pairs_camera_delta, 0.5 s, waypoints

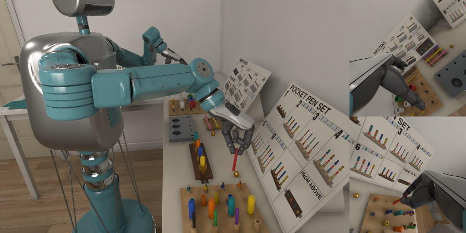R 164 88 590, 7 91 40, 88 13 -45, 0, tips 15 37 124, 16 54 126, 6 44 65. L 4 -215 1158, 7 91 40, -100 7 0, 96, tips 15 12 123, 21 -106 124, 4 -106 125. Base. Camera 492, -7 -91 -40

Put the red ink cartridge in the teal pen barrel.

R: position x=-37 y=-61 z=+107 rotation rx=+0.1 ry=-0.2 rz=+0.3 thumb thumb_x=+1 thumb_y=+12 thumb_z=-4 index index_x=+2 index_y=-13 index_z=-4 middle middle_x=+0 middle_y=+1 middle_z=-1 | L: position x=+0 y=+0 z=+0 | base forward=+0 left=+0 turn_left=+0.0
